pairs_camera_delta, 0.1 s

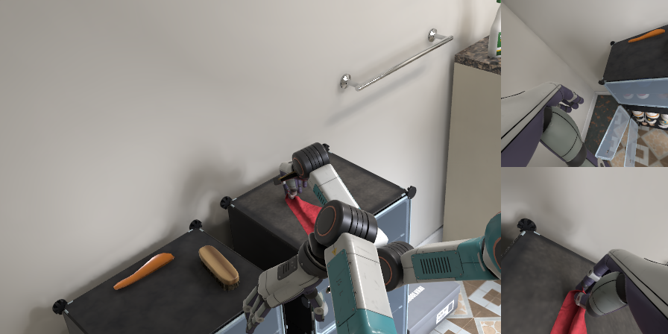R 108 70 1789, 6 76 65, -33 -60 73, 0, tips 15 41 123, 21 53 121, 4 50 124, -12 48 119, -28 49 106. L 58 250 1107, 10 84 54, 99 -5 -11, 93, tips 15 10 122, 21 -103 119, 4 -105 123, -13 -106 119, -28 -102 98. Camera 1057, -10 -84 -54

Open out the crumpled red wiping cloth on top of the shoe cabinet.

R: position x=-20 y=-15 z=+23 rotation rx=+2.7 ry=-0.7 rz=+0.5 grip=+1 thumb thumb_x=+1 thumb_y=+17 thumb_z=-8 index index_x=-1 index_y=-8 index_z=-3 middle middle_x=+1 middle_y=-7 middle_z=-4 ring ring_x=+0 ring_y=+0 ring_z=+0 | L: position x=+0 y=+0 z=+0
